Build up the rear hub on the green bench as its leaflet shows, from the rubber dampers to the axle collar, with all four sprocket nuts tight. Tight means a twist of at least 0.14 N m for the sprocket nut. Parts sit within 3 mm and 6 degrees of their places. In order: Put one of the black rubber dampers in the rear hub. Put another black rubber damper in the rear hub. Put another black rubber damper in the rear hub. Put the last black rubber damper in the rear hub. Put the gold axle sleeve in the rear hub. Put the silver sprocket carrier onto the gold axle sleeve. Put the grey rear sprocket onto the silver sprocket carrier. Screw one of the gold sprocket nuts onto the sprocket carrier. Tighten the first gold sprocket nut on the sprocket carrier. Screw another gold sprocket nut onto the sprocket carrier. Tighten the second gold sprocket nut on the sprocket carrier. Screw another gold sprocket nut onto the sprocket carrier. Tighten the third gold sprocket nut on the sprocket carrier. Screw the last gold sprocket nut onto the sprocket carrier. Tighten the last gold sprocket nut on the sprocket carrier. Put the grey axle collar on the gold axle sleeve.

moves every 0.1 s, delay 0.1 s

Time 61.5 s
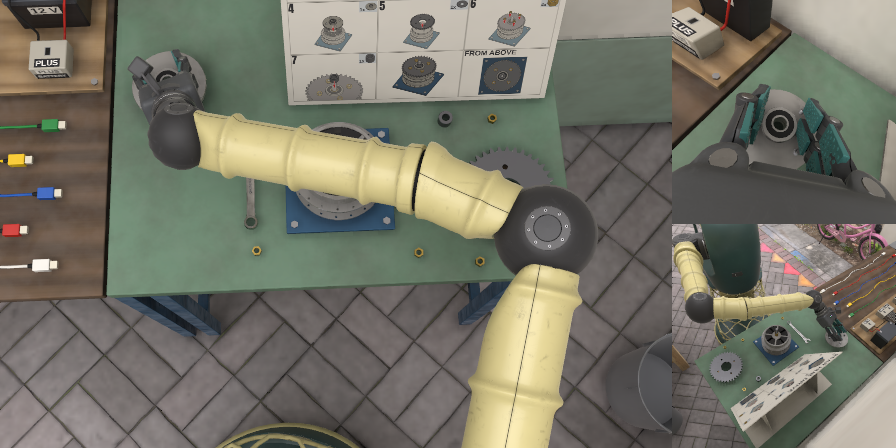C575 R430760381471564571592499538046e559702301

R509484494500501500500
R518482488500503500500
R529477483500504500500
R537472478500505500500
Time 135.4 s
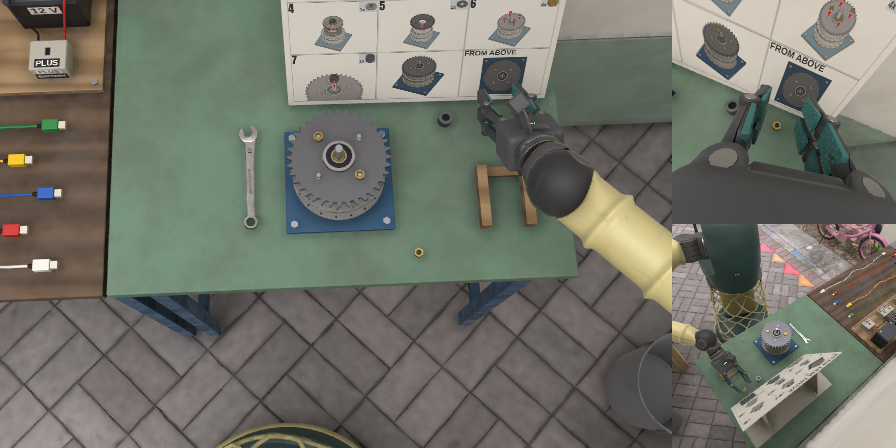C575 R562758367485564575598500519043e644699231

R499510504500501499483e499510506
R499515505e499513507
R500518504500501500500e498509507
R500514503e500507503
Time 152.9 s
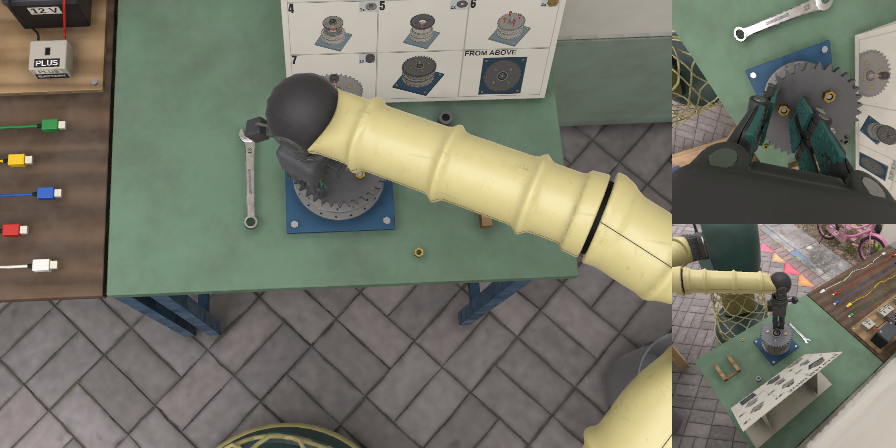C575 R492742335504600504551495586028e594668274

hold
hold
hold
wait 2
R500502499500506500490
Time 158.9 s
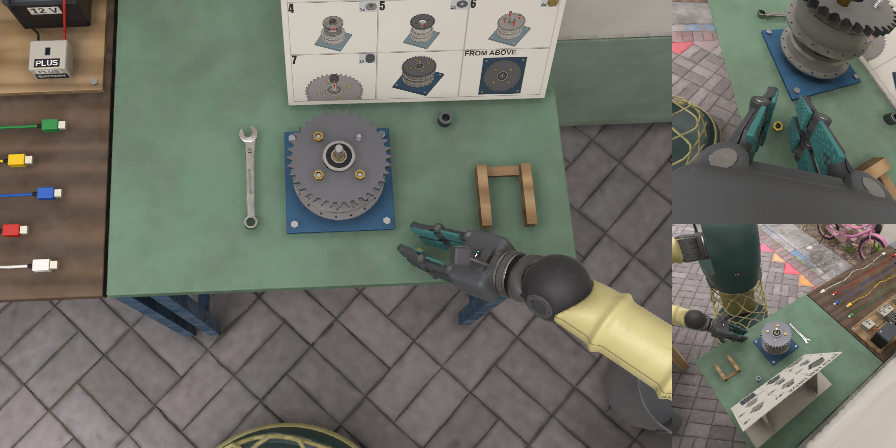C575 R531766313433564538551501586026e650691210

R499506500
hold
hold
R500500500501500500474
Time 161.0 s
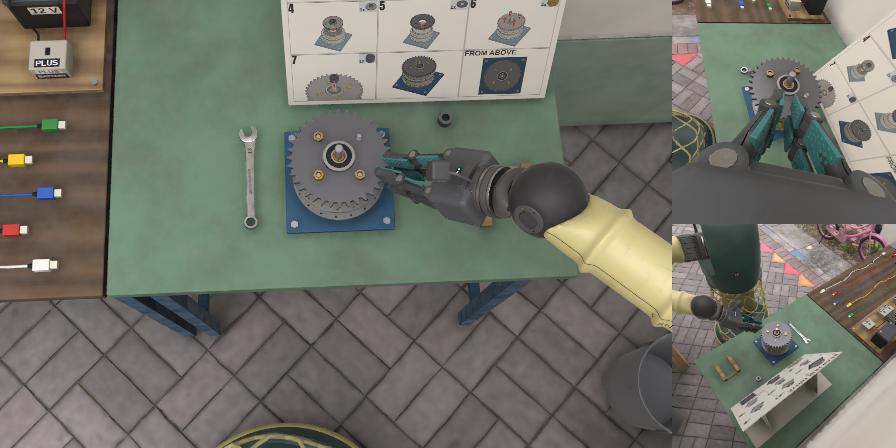C575 R516731336432565535546501589012e637675229

R480499532501499500500
R488506521
R495512510
R499514502
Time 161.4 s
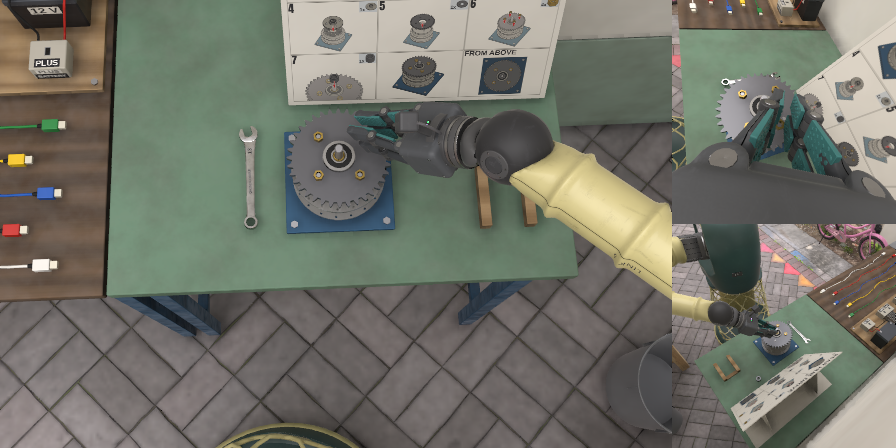C575 R510733346432565534545500589012e632676240

R500509499
hold
R499500500
hold
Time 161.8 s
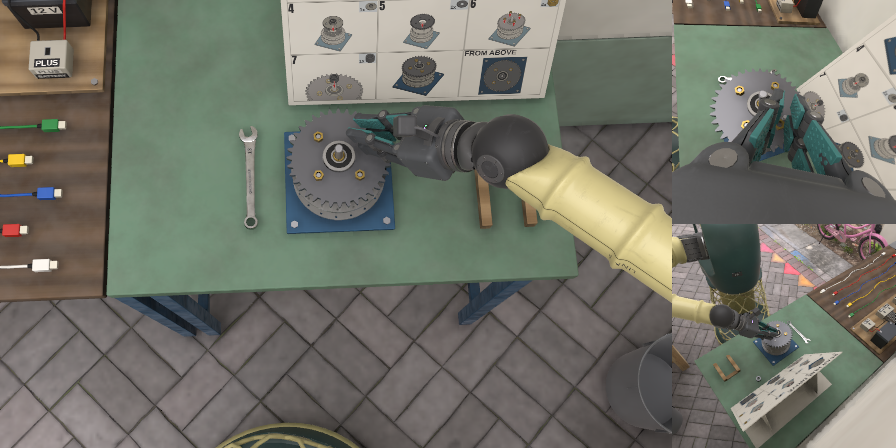C575 R510735346432565535546500589012e632677241

hold
hold
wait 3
R496501504
R492502509
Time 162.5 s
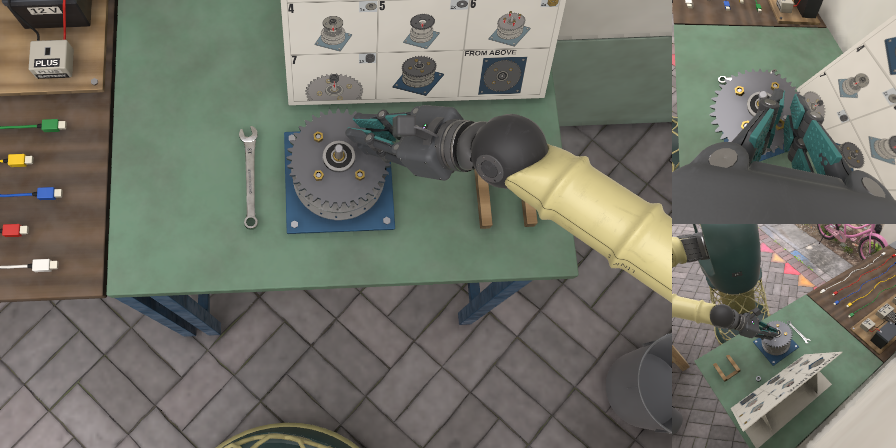C575 R509735346432565535546500589012e631677242

R491502510
R493502509
R497504504
R499507501
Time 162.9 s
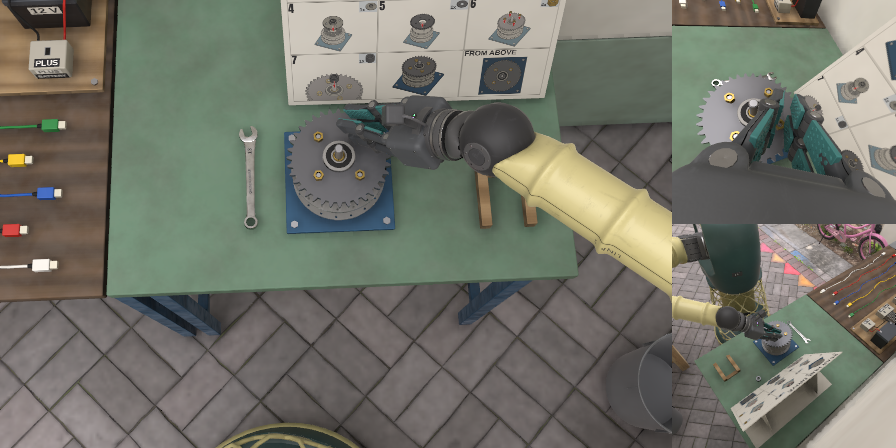C575 R507736350432565535545500589012e629677245

R500507500
R500505500
R500503500
hold
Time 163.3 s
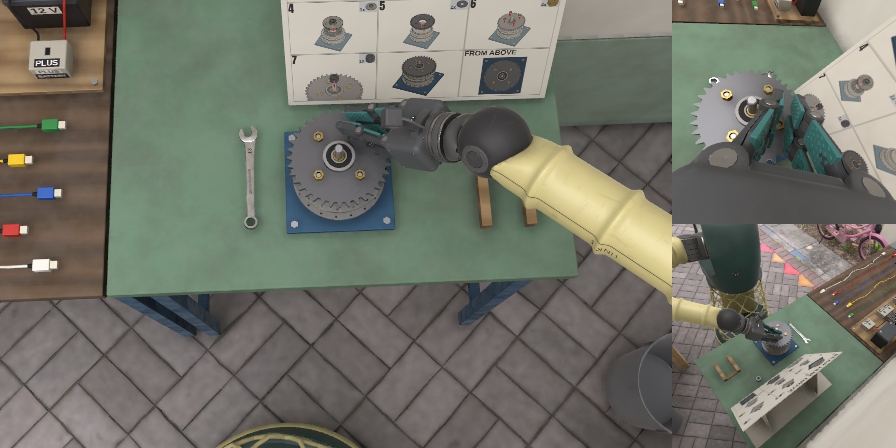C575 R507739350432564535546500589012e629678246

hold
R500502500500508500500e495483496
R500502500500516500500e487465493
R499502500499518499500e480454493
R499502500498516499500e475453494
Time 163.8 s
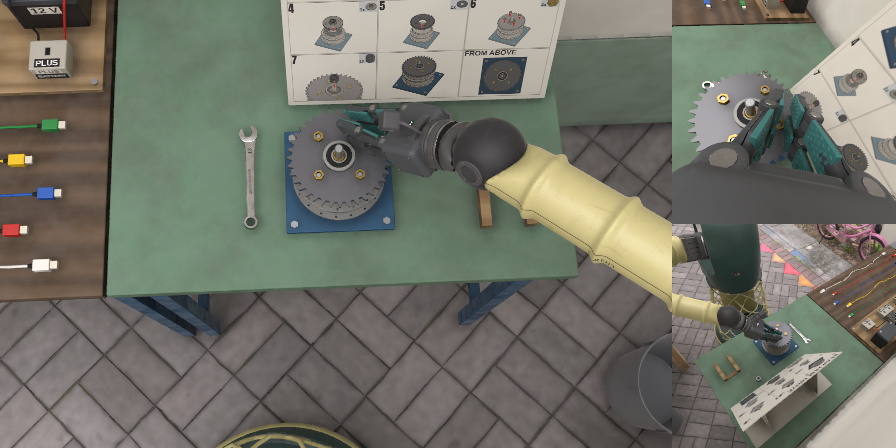C575 R507739350436564543556499583012e626670244

R499502500499512500500e474458496
R499502500499510500500e472461497
R500502500498510499500e471463498
R499503499498510499500e480476499
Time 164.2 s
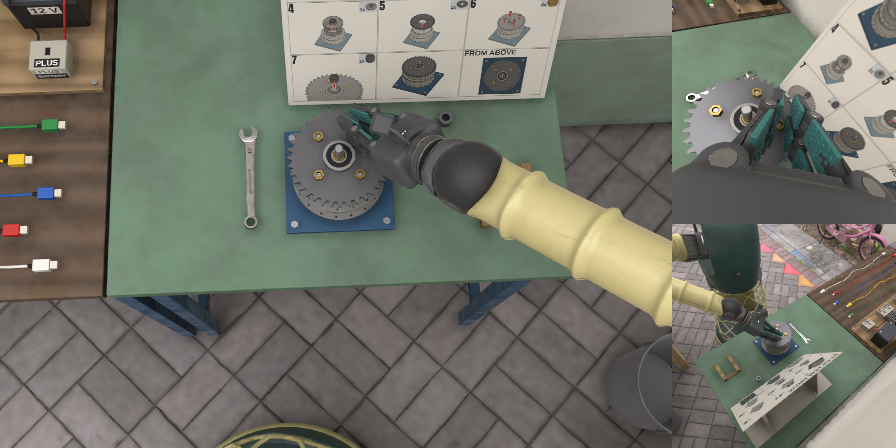C575 R507739350446564555572500570012e615651242

R499503498499511500500
R500503498499515500500
R500503499499521500500
R500502500499520501500
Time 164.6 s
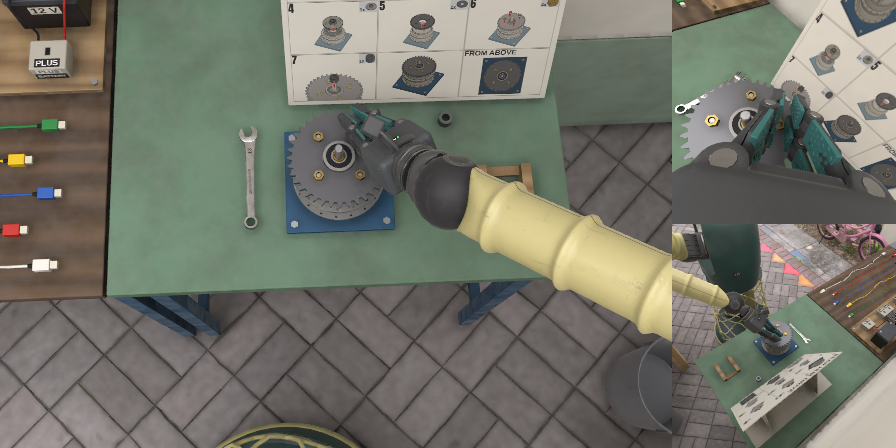C575 R507738350458565564583499555012e612648242

R499500500500510501500e496501505
R499498500500503501500
hold
hold
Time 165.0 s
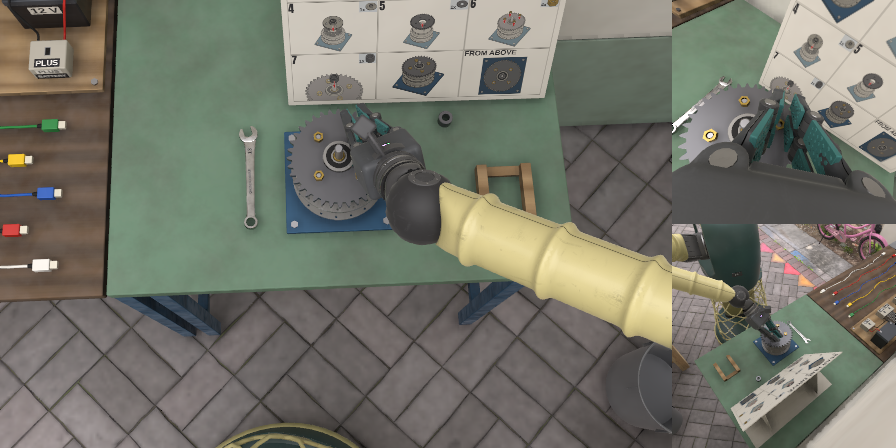C575 R507738350471565570592500539012e612651245

R500500500500500500500
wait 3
R499500500500500500510
R499500500500500500506
hold
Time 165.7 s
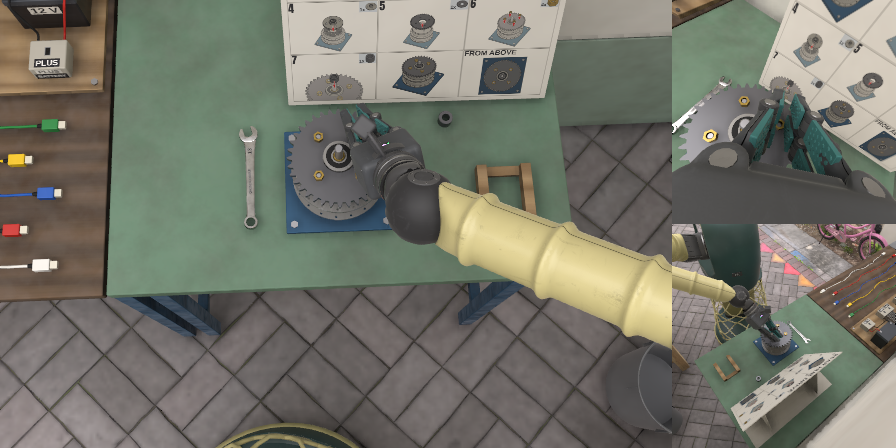C575 R507738350471565570592500539017e612651245

R500500500
R500499500
R500494500499499500500
R499490500497498499500
R498492501493497497503e480474495
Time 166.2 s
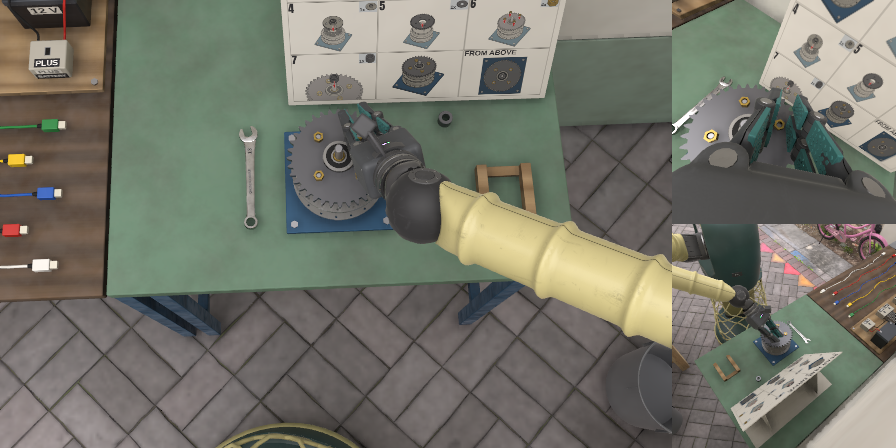C575 R507737351470566569592500540018e610647244

R497496503490495495503e482482500
R496498505487493493504e493501509
R497499505485492492500e504521518
R497499504483491492500e504525523
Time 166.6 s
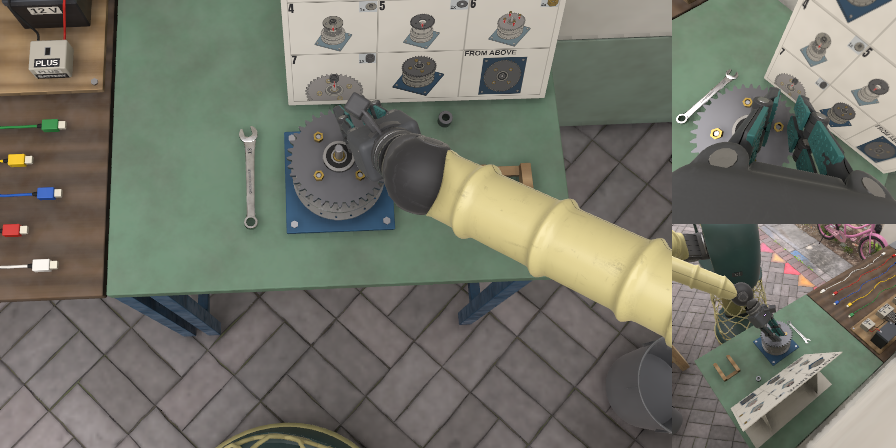C575 R506735352471576558589499546022e606644245

R495498504481489491503
R493497505477487489500
R493498506474486488500
R494498507474486488500
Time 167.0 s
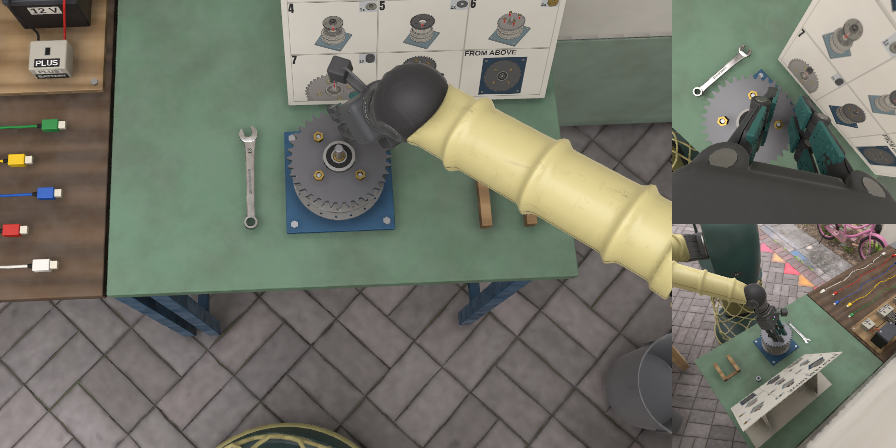C575 R504734354477595523579504562025e600655261

R495501505478488489503
R496508503485491492500
R498516502491495495500
R500519501
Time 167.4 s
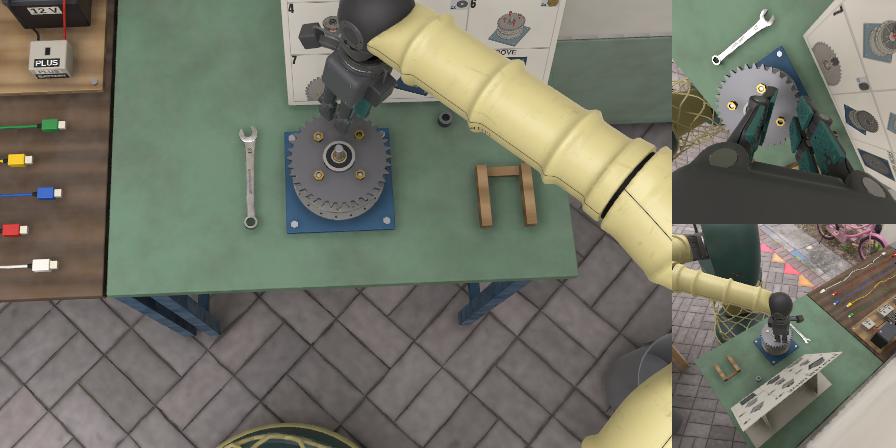C575 R502736356488599492569514571028e588659273

R500516500
R500508500500500499500
hold
R500500500
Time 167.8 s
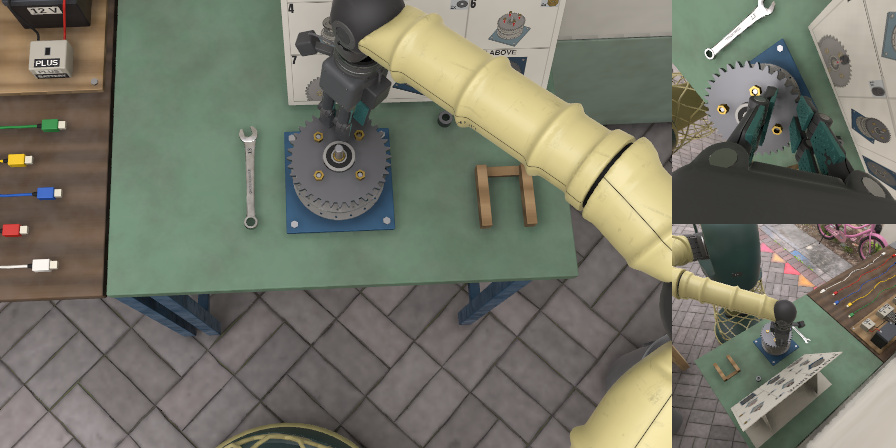C575 R502741356490599489569514571028e587661275

hold
hold
hold
hold
R497499496
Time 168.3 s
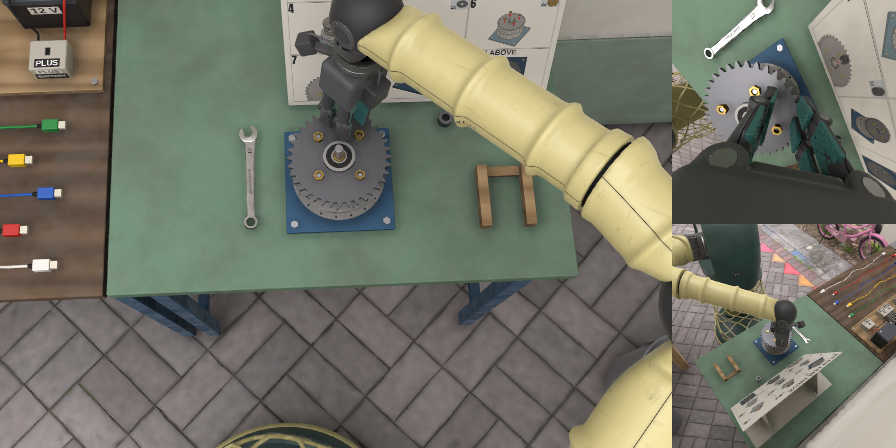C575 R502741356490599490569514571028e587661275

R496499490501501500500
R508499480
R522499473
R528499471
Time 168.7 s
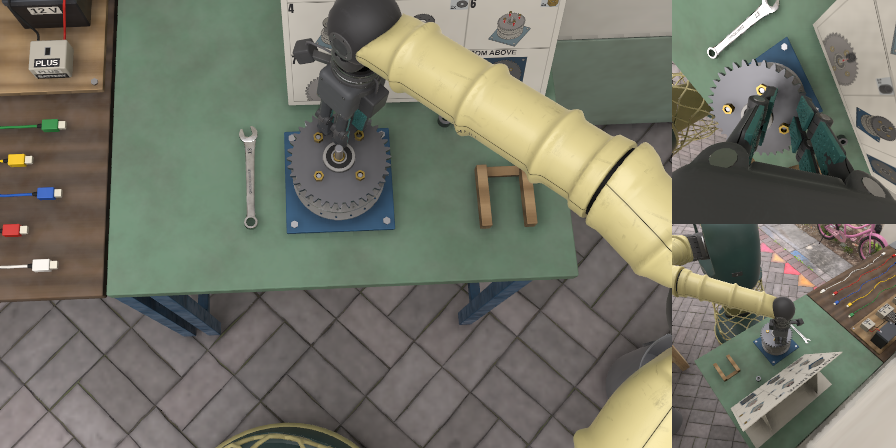C575 R504741351491599491569513571029e594659269

R522499482
R494500513
R468501541
R467502530
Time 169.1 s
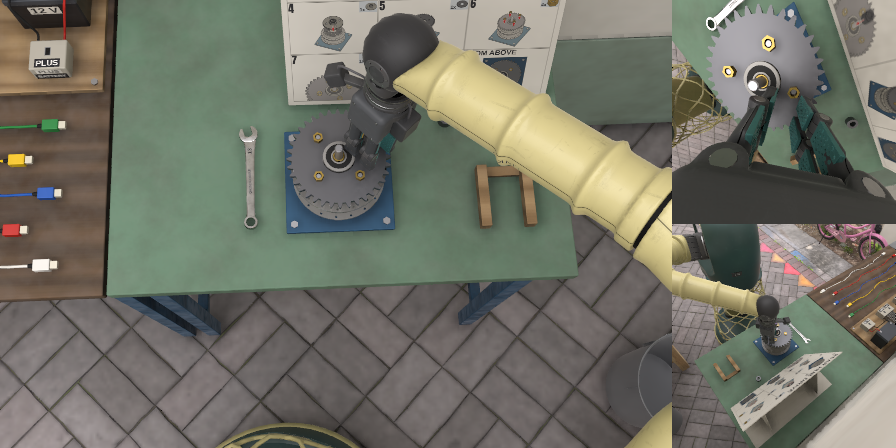C575 R509741347490599491569513571028e596659267

R484500503
R509497480
R524499473
R527500472
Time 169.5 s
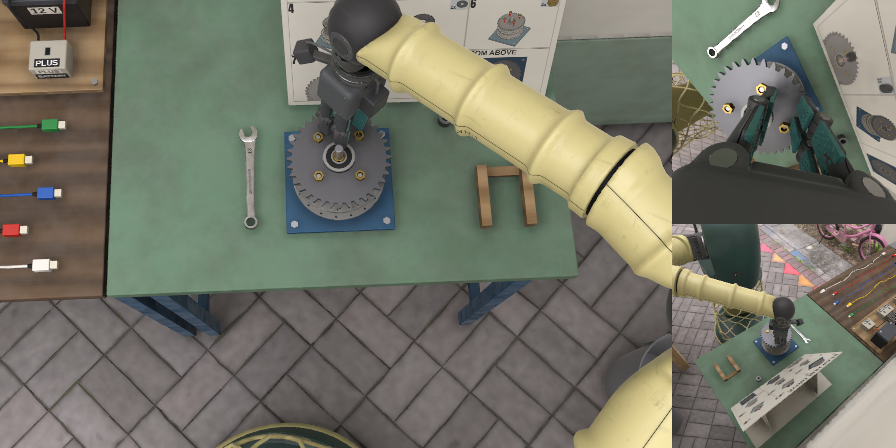C575 R504741350490599491569513571028e594659269

R521499482
R494500513
R468501541
R466503531
